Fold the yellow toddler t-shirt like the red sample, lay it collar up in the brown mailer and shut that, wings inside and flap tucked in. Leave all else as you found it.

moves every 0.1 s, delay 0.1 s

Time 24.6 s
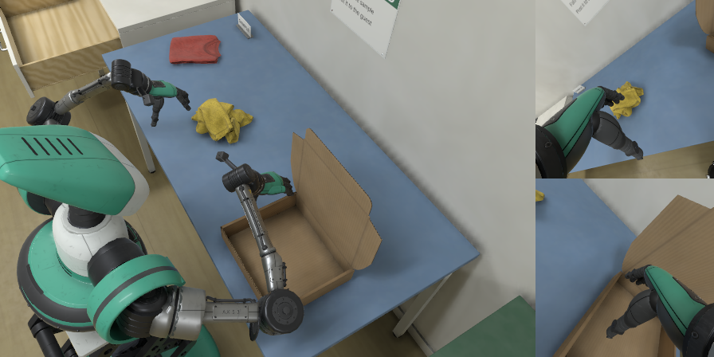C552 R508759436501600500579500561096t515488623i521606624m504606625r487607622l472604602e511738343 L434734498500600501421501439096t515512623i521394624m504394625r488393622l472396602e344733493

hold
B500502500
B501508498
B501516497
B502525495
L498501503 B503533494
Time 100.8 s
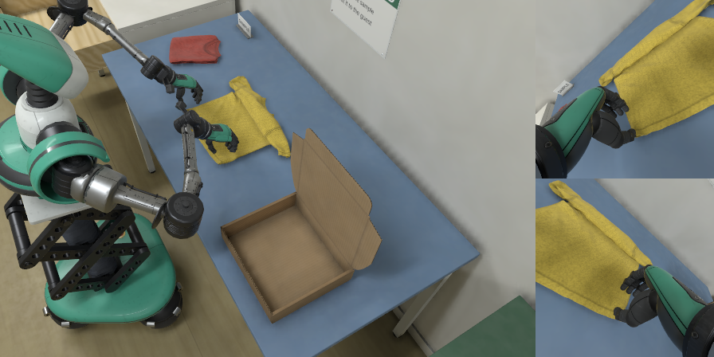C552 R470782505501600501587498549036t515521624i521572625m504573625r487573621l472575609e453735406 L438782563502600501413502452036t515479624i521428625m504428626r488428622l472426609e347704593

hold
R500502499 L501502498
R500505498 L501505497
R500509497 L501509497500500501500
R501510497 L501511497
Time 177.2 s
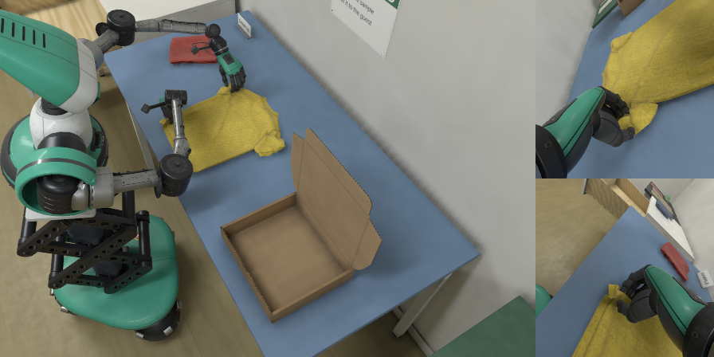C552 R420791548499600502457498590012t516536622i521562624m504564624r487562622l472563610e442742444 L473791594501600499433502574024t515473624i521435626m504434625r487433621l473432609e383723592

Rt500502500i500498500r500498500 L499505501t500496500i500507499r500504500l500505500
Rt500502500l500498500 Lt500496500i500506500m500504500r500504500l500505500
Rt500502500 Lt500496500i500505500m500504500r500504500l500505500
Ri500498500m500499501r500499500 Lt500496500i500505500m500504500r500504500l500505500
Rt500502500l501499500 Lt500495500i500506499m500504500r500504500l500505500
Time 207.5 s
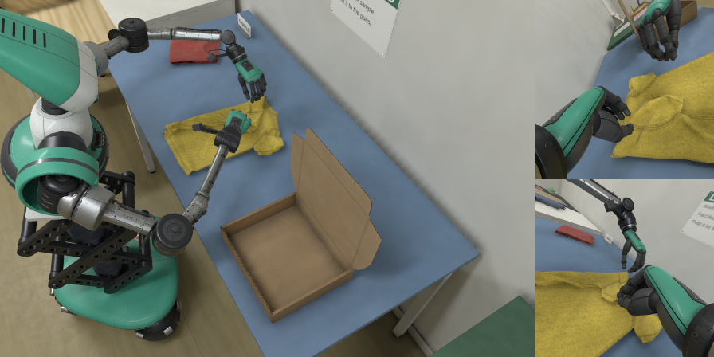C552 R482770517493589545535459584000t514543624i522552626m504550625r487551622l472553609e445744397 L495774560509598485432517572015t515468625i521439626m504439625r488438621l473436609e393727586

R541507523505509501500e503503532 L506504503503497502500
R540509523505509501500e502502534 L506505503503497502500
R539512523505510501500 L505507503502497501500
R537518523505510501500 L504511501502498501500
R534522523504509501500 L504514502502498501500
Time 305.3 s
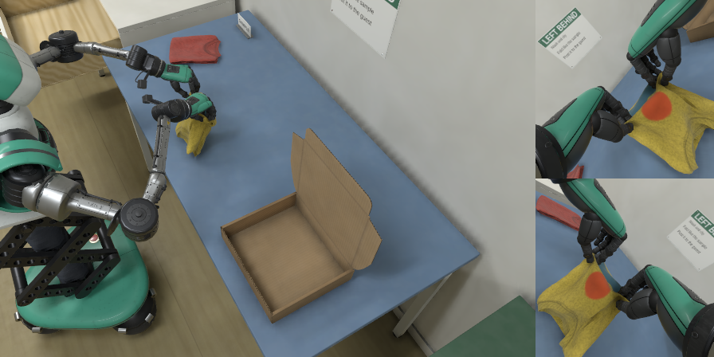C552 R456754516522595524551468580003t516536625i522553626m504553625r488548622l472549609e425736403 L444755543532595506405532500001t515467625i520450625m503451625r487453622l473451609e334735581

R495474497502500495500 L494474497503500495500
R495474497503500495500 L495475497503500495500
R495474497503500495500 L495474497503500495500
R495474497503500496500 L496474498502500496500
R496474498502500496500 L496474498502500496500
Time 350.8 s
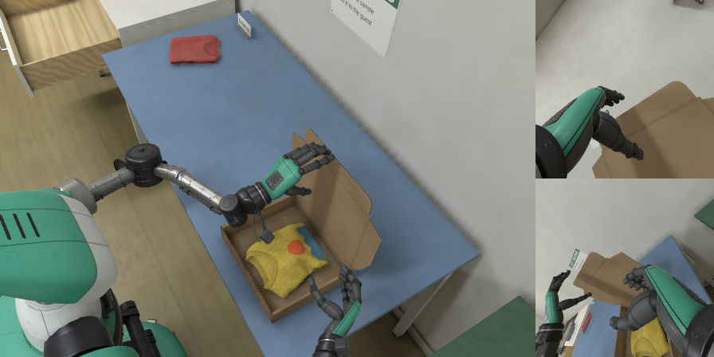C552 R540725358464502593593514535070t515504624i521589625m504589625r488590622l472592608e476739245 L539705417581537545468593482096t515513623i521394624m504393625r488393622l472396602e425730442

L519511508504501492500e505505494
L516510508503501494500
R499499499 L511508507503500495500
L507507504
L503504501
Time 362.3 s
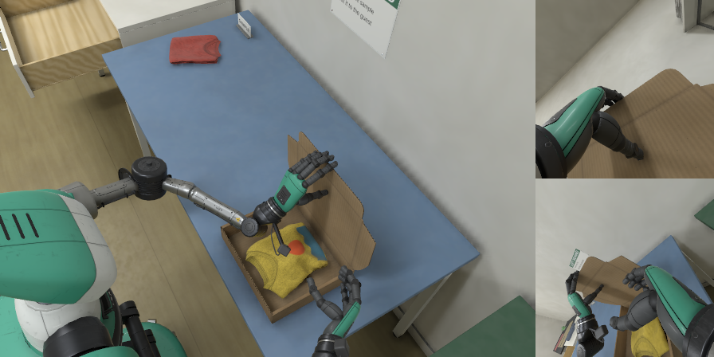C552 R540725358464502593593514535070t515504624i521589625m504589625r488590622l472592608e476739245 L544712419588503548498600498096t515513623i521398625m504393625r488393622l472396602e427737437

L505503504503500496500
L505503503502500496500
L505503503502499496500t499498501
L504503502502500497500
L503503502502500498500
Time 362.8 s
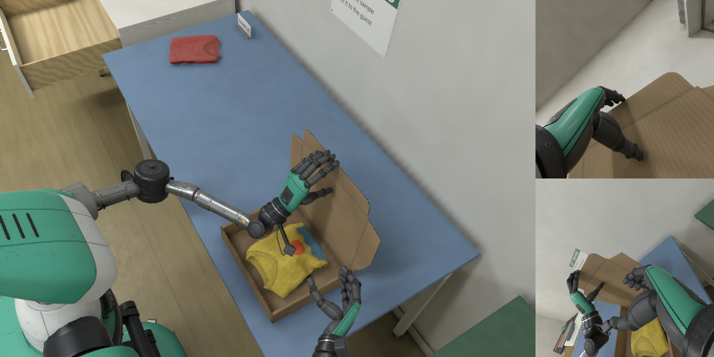C552 R540725358464502593593514535070t515504624i521589625m504589625r488590622l472592608e476739245 L546712420587496548504600501096t515513623i521403627m504393625r488393622l472396602e428737436

L502500501502500498500i500493498
L501500501i500488497
L501501500500500499500i500488497
hold
hold
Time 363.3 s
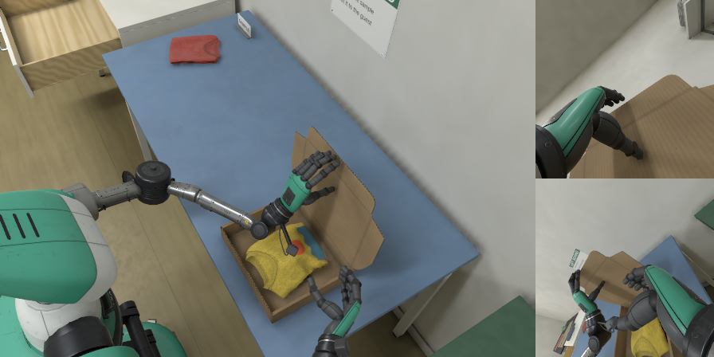C552 R540725358464502593593514535070t515504624i521589625m504589625r488590622l472592608e476739245 L547713421587493548506600503096t515511623i521395624m504393625r488393622l472396602e429738434

hold
L498496501499500502500t500496501i500509501m500507500r500506500l500504502
L497492500497500505500t500490501i500515501m500512500r500511500l500508504
L497486499496500508500t500487501i500514501m500513501r500512500l500508504
L497484498495500510500t500488500i500512500m500513500r500511500
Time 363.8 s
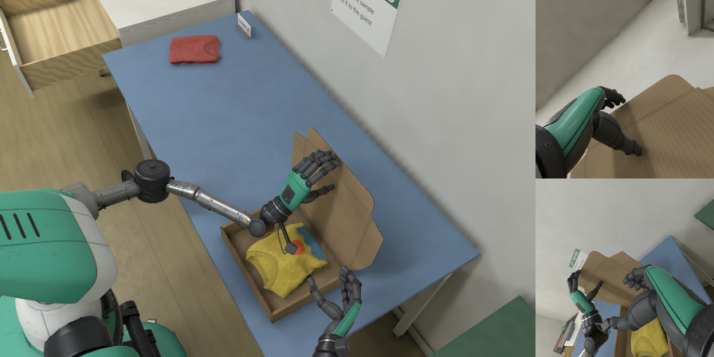C552 R540725358464502593593514535070t515504624i521589625m504589625r488590622l472592608e476739245 L546710421588501548500600499081t515502625i521408625m504404625r488403622l472402606e428737436

L497482499493499512500t500489500i500512500m500512500r500512500l500505503
L498482498493500513500t500489500i500511500m500512500r500512500l500509503
L499484499493500514500t500489500i500505500m500510500r500511500l500510503
L500487500493500514500t500496500i500503500m500505500r500505500l500510501e501485504
L501489500493500514500t500497500m500503500r500504500l500500499e502484502
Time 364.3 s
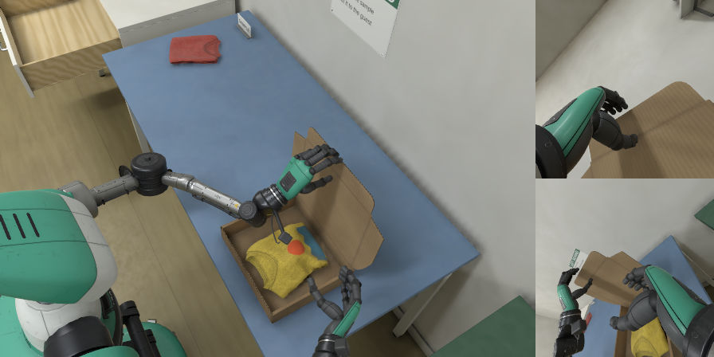C552 R540725358464502593593514535070t515504624i521589625m504589625r488590622l472592608e476739245 L546703420584526547477597487052t515487625i521421626m504420625r488419622l473416611e428731439

L502491502493500513500i500502500l500500498e503485500
L504492502492500513500t501488498i500507499m500504499l500501499
L506493504492500514500t501500500i500501500m500501500
L508494504492500514500t500501500i500498500
L508495504493500513500
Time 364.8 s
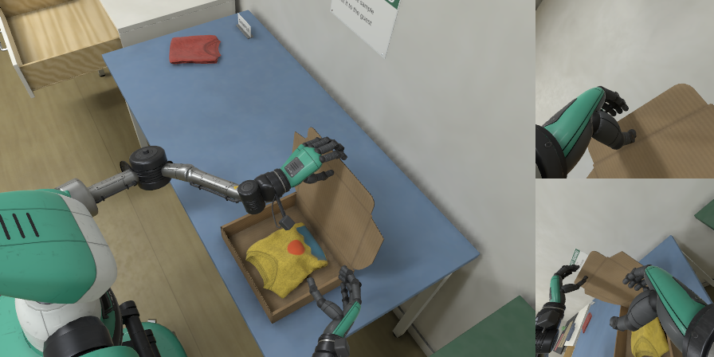C552 R540725358464502593593514535070t515504624i521589625m504589625r488590622l472592608e476739245 L547701421576549543457587476043t516482624i521425625m504423625r488421622l473418609e429725438

L508499504493500513500m500499500
L507503503493500512500
L505509502494500510500
L504513501496500507500
L502513501498500504500e501499499
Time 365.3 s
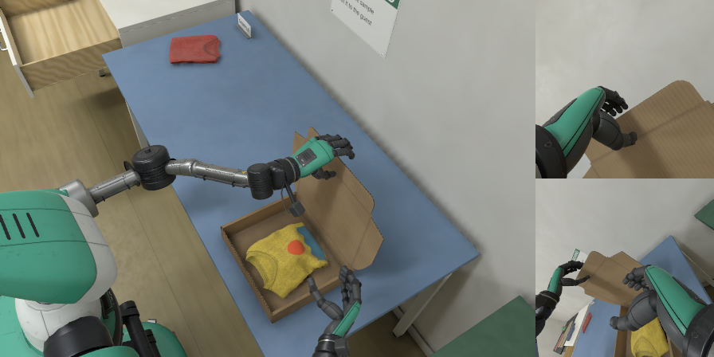C552 R540725358464502593593514535070t515504624i521589625m504589625r488590622l472592608e476739245 L551704423563569536440573466049t515485624i521422625m504422625r488421622l473418609e434720433

L502510501499500502500
L500504500499500501500
hold
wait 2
L500500500
L499500500501500498500
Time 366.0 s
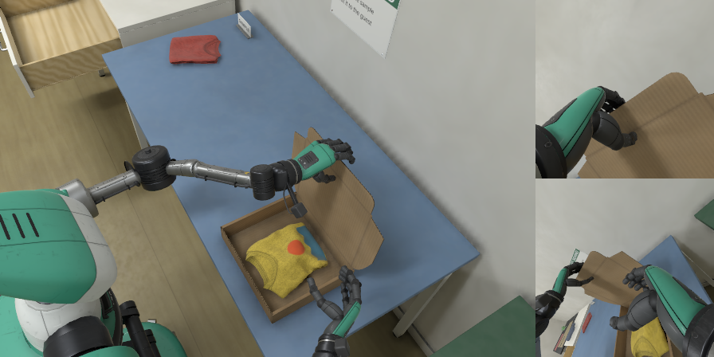C552 R540725358464502593593514535070t515504624i521589625m504589625r488590622l472592608e476739245 L551707423562571535439571465049t515485624i521422625m504422625r488421622l473418609e433720433

L499501499503500495500
L498501498505501492500
L497501498506501491500
L497502498506500489500
L498503498506500488500
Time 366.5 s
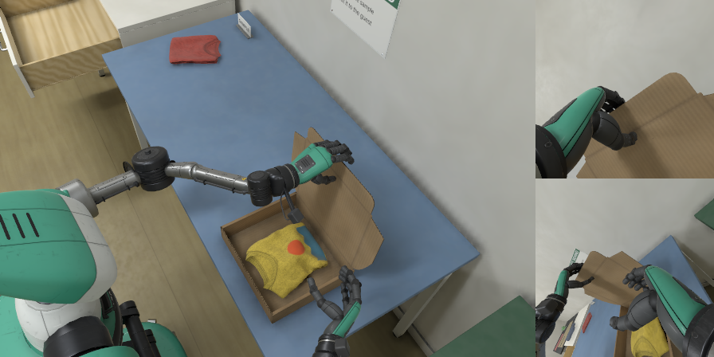C552 R540725358464502593593514535070t515504624i521589625m504589625r488590622l472592608e476739245 L551707422569561539447579471049t515485624i521421625m504421625r488421622l473418609e431724435

L498503499507500488500
L498501500507500487500
L498502500507500487500e496509503
L499502499507500487500
L500502500507500488500t500499500
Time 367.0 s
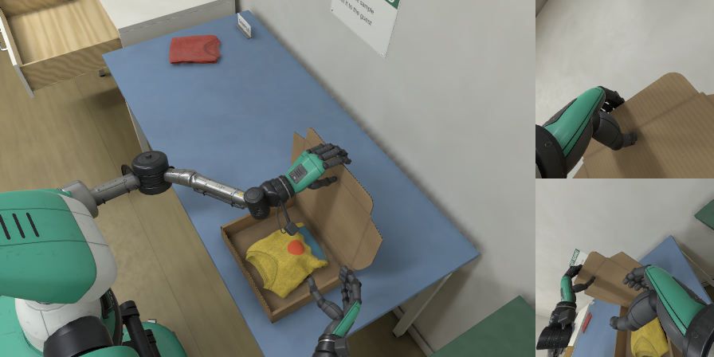C552 R540725358464502593593514535070t515504624i521589625m504589625r488590622l472592608e476739245 L550707422581539545466592481049t515485624i521421625m504421625r488421622l473418609e429730437

L500503500507500488500l500501500
L501503501507500487500l500502500
L501504501507500487500
L502505502507500487500i501502500l499502500
L502505502507500487500
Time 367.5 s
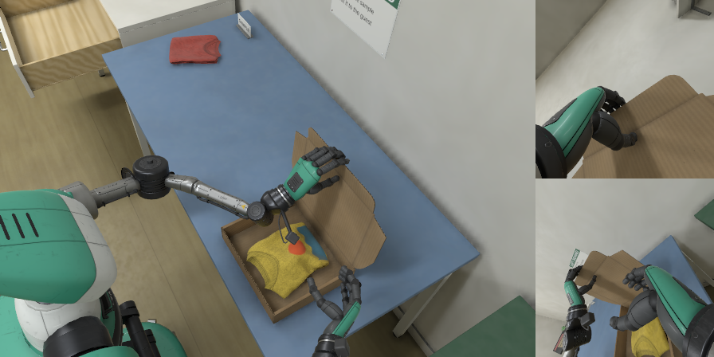C552 R540725358464502593593514535070t515504624i521589625m504589625r488590622l472592608e476739245 L550707422587515547486599493051t515486624i521420625m504421625r488420622l473419609e429735435

L503505502506500488500t501495500i500503500m500501500r500501499
L503505501505500490500t501490499i500506499m500503499l500502500
L503505502504499492500t502484498i499509499m500504499r500502499
L503504502503499493500t502483498i500510499m500505499
L502503502502500496500t501489498i500508499m500503499r500502500
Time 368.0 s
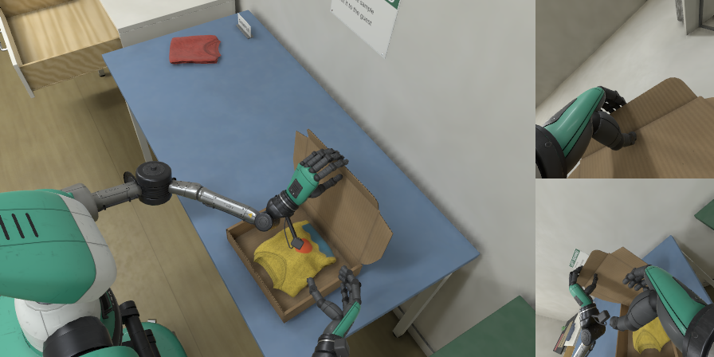C552 R540725358464502593593514535070t515504624i521589625m504589625r488590622l472592608e476739245 L551708422588497548503600502043t515478624i521420625m504422625r487419621l472419609e431736432

Lt500499500i500505500m500502500
Lt500503501i500504500m500501500r500501500
Lt500505501i500503500
Lt500506501i500502500m500501500
L501504502t500507501m501500500
L501506502499499502500t500508501
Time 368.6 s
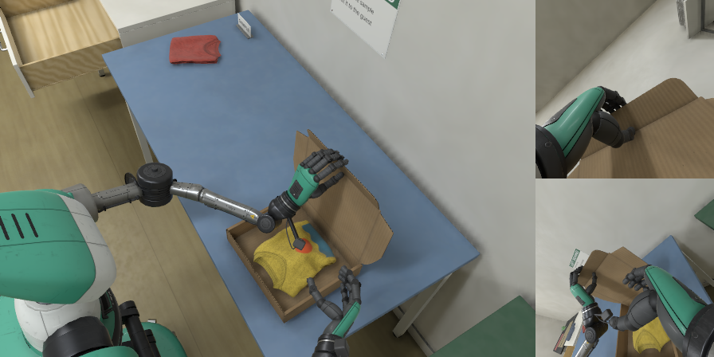C552 R540725358464502593593514535070t515504624i521589625m504589625r488590622l472592608e476739245 L551708422588494548505600503040t516476623i521419626m504422625r487419622l472420609e431736432

L501507502498498503500i500502500m500500499e500499501
L501509503497498504500m499501500r500501500
L501510503496499505500t499506501i500503500r500501500
L502511503496499506500t499502500i500505499r500501500
L503513504496499506500t500496499i499509499m500505499r500501500
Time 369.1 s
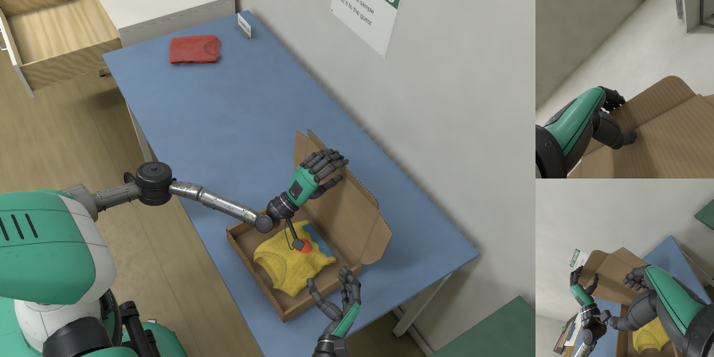C552 R540725358464502593593513535070t515504624i521589625m504589625r488590622l472592608e476739245 L551709422587501549499600500053t515483624i522414626m504417626r487414622l473419609e431736433

L504514504495499507500t501487498i499514499m500508498r500502500l500503501
L504515504495499507500t502478495i499520498m500511497l500505501
L505516504495499507500t501480495i499522498m501512498r500503500l500505501
L505517505t499513502i500509500m500505499r500509500l500502501
Li500510500m500505499r500511499
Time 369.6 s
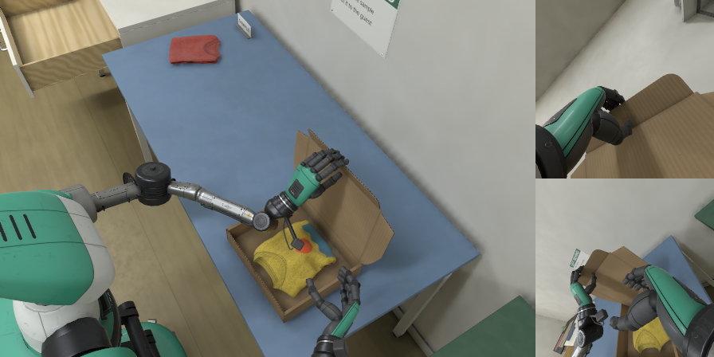C552 R539725357464502593593513535070t515504624i521589625m504589625r488590622l472592608e476739245 L551710422585510551491599495031t517462620i521414625m504417626r487412622l473418609e431736433

Lt499521504i500512500m500506499r500513499
L503510503498501502500i499514500m500507499r500513499l499501500
Li499514499m500508499r500513499
L501505502i499512499r500512499
Li500509499m500505499
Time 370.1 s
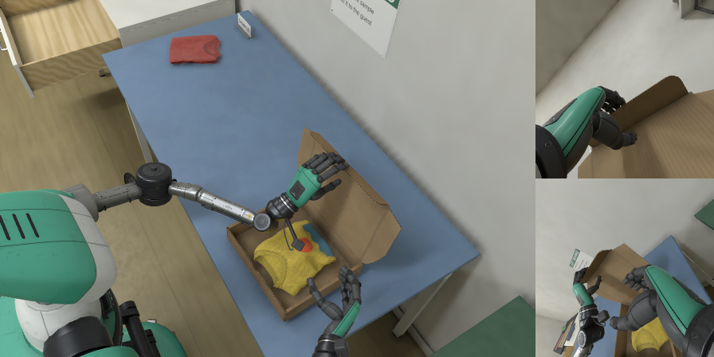C552 R540725358464502593593513535070t515504624i521589625m504589625r488590622l472592608e476739245 L552713423585512551490599494047t515485624i521423625m504423625r487422622l472419609e430737433

Lr501507499
L501500500500500500500i500504500m500499500r501500500
Li500503500m500496501r500495500
Li500502500r500494501l500503500
Li500501500r500495500
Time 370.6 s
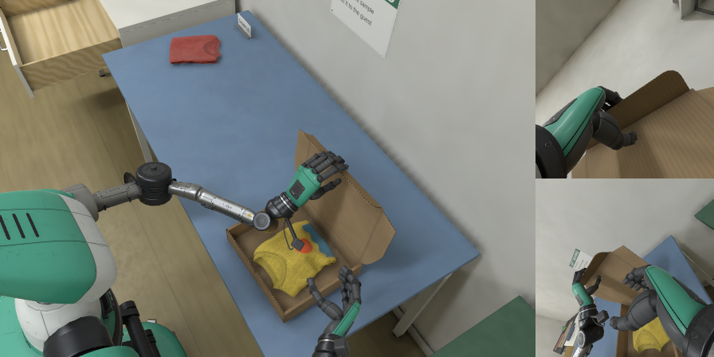C552 R540725358464502593593514535070t515504624i521589625m504589625r488590622l472592608e476739245 L552712423585512551490599494046t515485625i521426625m504423625r488424621l472418609e430737433

hold
Li500499500
hold
L501504501i500499500l501503501
L501505501499500501500
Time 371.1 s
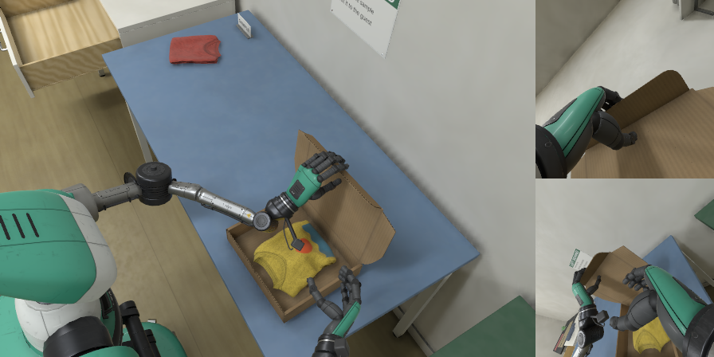C552 R540725358464502593593514535070t515504624i521589625m504589625r488590622l472592608e476739245 L552712423585512551490599494047t515485624i521424625m504422625r488422621l472418609e430737433

L501507501498500502500i500500501l501504501
L501509501497500503500i500500501
L501510501497499504500l501506501
L502511501498499504500i500501500
L502511501497500503500l500507501
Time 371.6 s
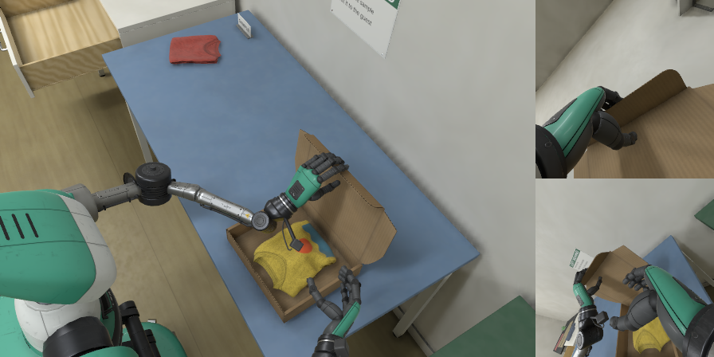C552 R540725358464502593593514535070t515504624i521589625m504589625r488590622l472592608e476739245 L551714423585516551486599492049t515485624i521421626m504422625r488422621l472417609e430737433

L502511501497500503500i500502499
L502510500l501508501
L502510501498499502500
L501511501498500502500r500500501
L501511501498500503500l501506500
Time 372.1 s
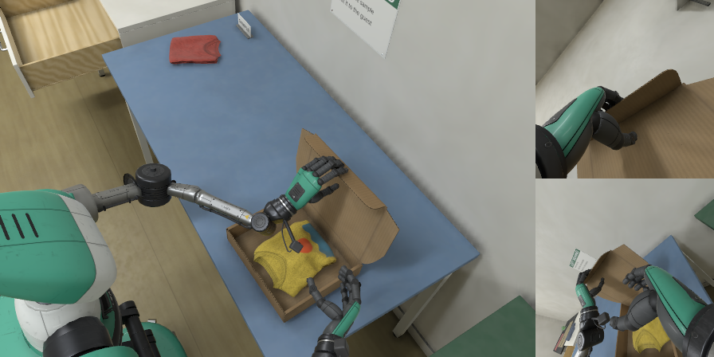C552 R540725358464502593593514535070t515504624i521589625m504589625r488590622l472592608e476739245 L551717423584520551482598490049t515485624i521421625m504421626r488420621l472420610e430738433

L502511501r499501500
L502511501497499502500i500503500r499502500
L502512501497499502500i500504500m500503499l500504500
L502512501i500505500r500503500l500503500
L502512501498500502500m500505499
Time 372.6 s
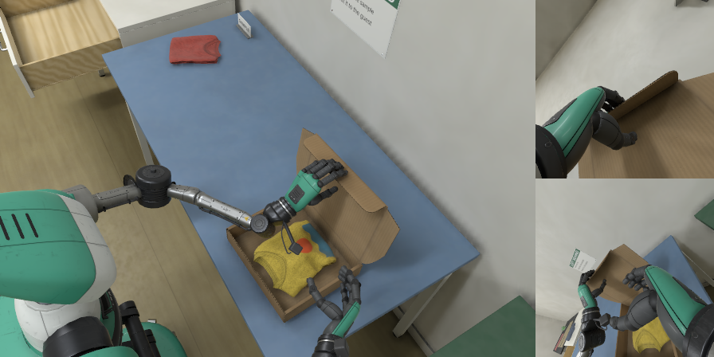C552 R540725358464502593593514535070t515504624i521589625m504589625r488590622l472592608e476739245 L551720422583523551480597488051t515485624i521419625m504419625r487419622l472422609e430740433

L502512501i500506500l500501500
L502512501498500503500i500507500m501506499r501504499
L502512501m501507499r501505499l500497500
L502511501i500508499m501508499l500496500
L502510501i500509499
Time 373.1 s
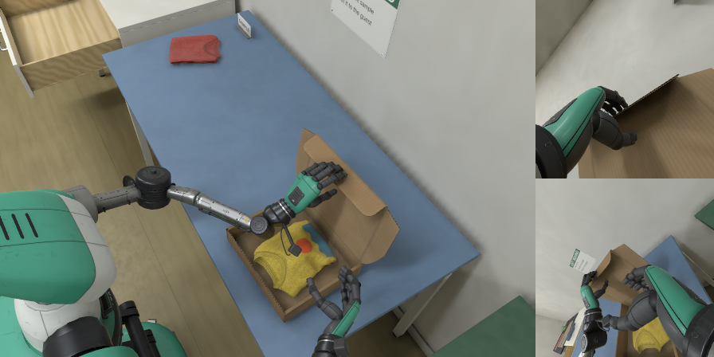C552 R540725358464502593593514535070t515504624i521589625m504589625r488590622l472592608e476739245 L551723422583525550479597487052t515485624i521419626m504418626r488421621l473421609e429741433

Lm500509499
Li500509499m500510499
Li499510499r500503500
Lm500511498
Lm500511498
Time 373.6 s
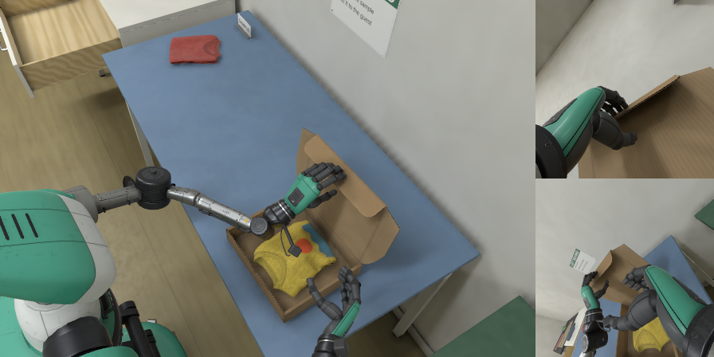C552 R540725358464502593593514535070t515504624i521589625m504589625r488590622l472592608e476739245 L551723422583525551479597487050t515485624i521421625m504419626r488422621l473419609e429741432

Li500509499m500512497
hold
Lm500512497r500501500
Lr500499500
Lr500497500
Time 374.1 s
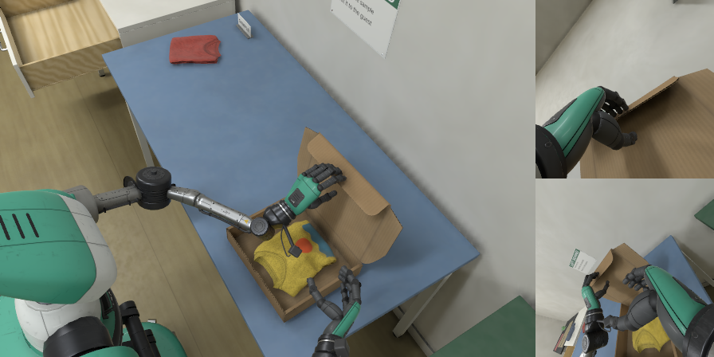C552 R540725358464502593593514535070t515504624i521589625m504589625r488590622l472592608e476739245 L551724422583525550479597487045t515485624i521425625m504424624r488424621l473419609e429741432

Li500504500m500506499
Li500503500
Li500502500m500505499
Lm500504499
Li500502499
Li500501500m501504500
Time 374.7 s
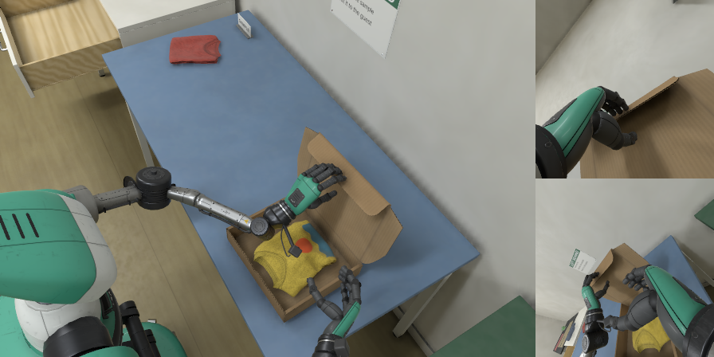C552 R540725358464502593593514535070t515504624i521589625m504589625r488590622l472592608e476739245 L551724422583525550478597487046t515485624i521424625m504424625r488421621l473419609e429741432

Lm501503500
L500503501i500501500
L497503500i500501500m500504499
L495501498499500502500m500504499
L493500497
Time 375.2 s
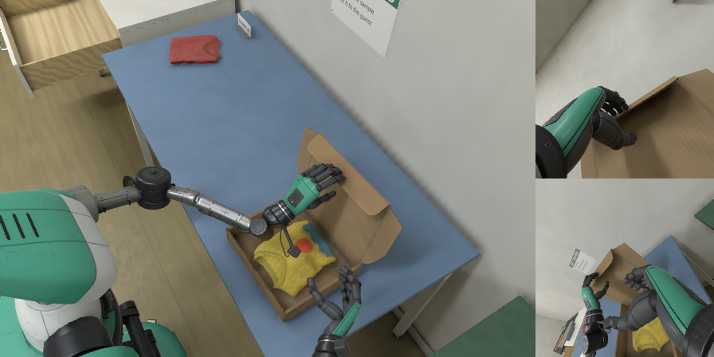C552 R540725358464502593593514535070t515504624i521589625m504589625r488590622l472592608e476739245 L550724422583526550478597486048t515485624i521423626m504422625r488421621l473419609e429741433

L492498497i500501499m500504499e497498505
L491497496e497497506
L492494497
L493493497m499503499
L494490498
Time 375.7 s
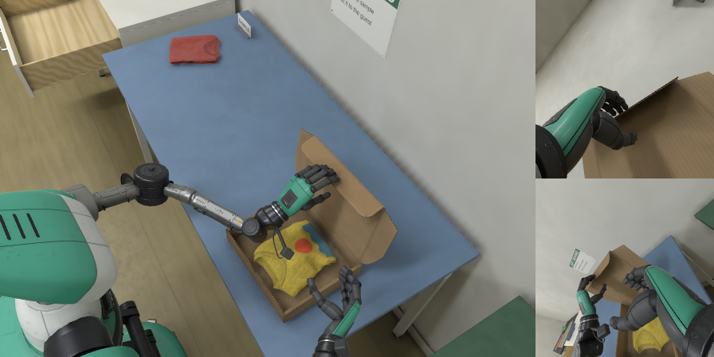C552 R540725358464502593593514535070t515504624i521589625m504589625r488590622l472592608e476739245 L546721419582526550477596486047t515485624i521423625m504423625r488421621l473419609e427741435

L494489499i500500501
L496489499m500502500
L497490499m500501500
L498492499i500499500
L499494500m501500500
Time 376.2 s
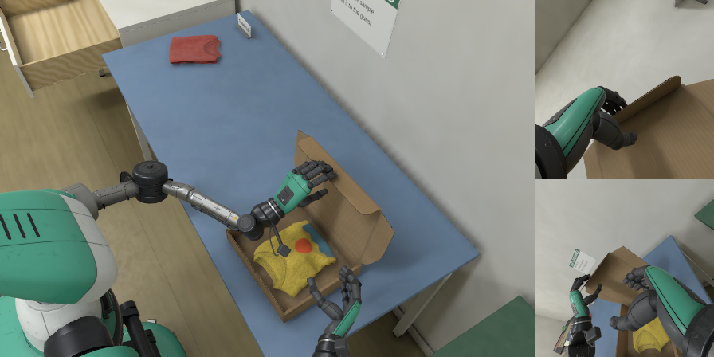C552 R540725358464502593593514535070t515504624i521589625m504589625r488590622l472592608e476739245 L544716418582527550477596486047t515485624i521422626m504424625r488421621l473419609e427739437

L500496500m500499500
hold
hold
Lm500499501
Rt500502500i500498500m500499500r500499500l500498501 L499500499t500499500i500501500m500500501r500501500l500501500
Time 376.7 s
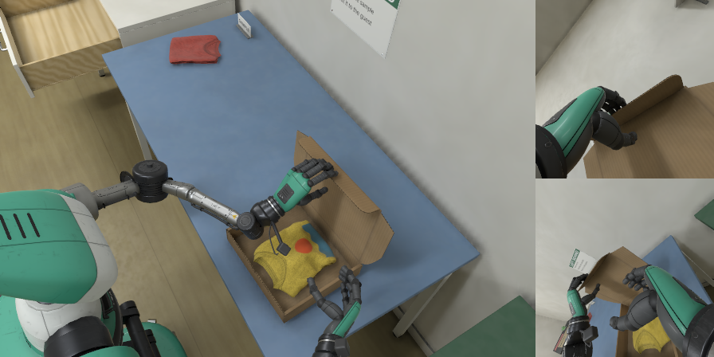C552 R540725358464502593593514535070t515504624i521589625m504589625r488590622l472592608e476739245 L544715419582527550477596486048t515485624i521422625m504422625r488421621l473419609e427739437

R502500501500501500500t500508500i500492500m500493500r500493500l500492501 L494498498498500500500t500496500i500502500m500501500r500502500l500502500
R506500502500502499500t500513500i500488500m500488500r500488500 L486495496496501500500t500488498i500506499m500503499
R511500504500503499500t500502500i500498500m500499500r500493500l500494500 L477492496493502499500t501481497i500510499m500505499
R515500506501505498500t500511499i500494500m500498500r500494500l500495500 L471490497490503497500t500502500i499500500m500501500e485503514
R516501507501505498500t500501500i500497500m500497500l500497500 L473492502487504496500i500497500
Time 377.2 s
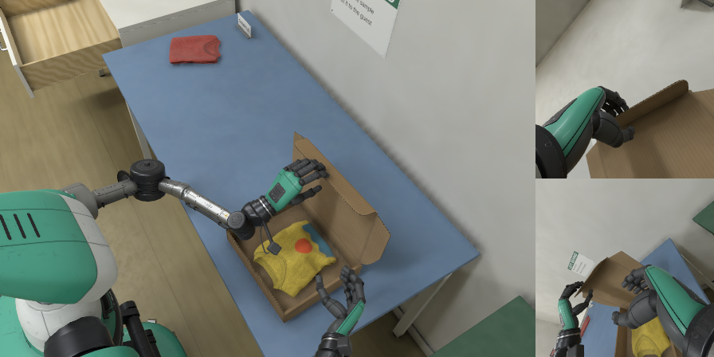C552 R544725359468502595594512532055t515513624i521581625m504583625r488580622l472582609e478740248 L536712417584530545478595477029t516471623i521429625m504426625r488423621l473421609e423740440

R516501506500505498500t500504500i500495500m500495500r500497500l500496500 L478497508485505497500i500495501
R515502506500505499500t500501500m500495500l500498500 L481502514484505497500
R515502505500505499500t500511499i500494500m500498500 L481504516483505496500
R513501505501504499500t500499500i500499500 L482505518483505496500
R512500504501504499500t500499500i500501500m500499500 L482506519484505496500e475507514
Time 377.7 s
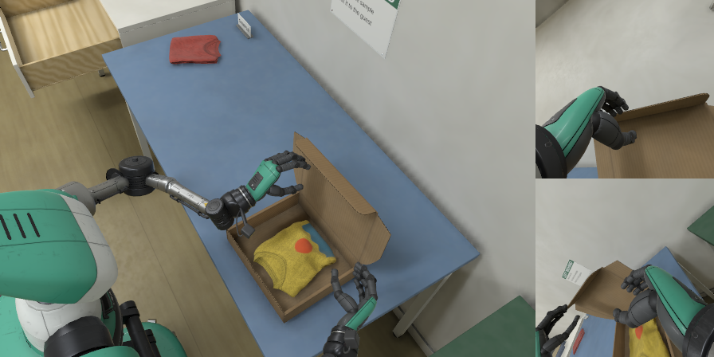C552 R553726362476502597597509524038t515522624i521573625m504577625r488577622l472579609e481742252 L526713422589535528480586453044t515482624i521424626m504424625r488423621l473421609e413745447

R511501504500504499500 L482507521484505496500e473505514
R511501504500504498500 L483508522484505496500
R511501504500504498500 L484508523484506496500
R511501504500505499500 L484510523484506497500
R510500504501505499500 L484509522484505497500
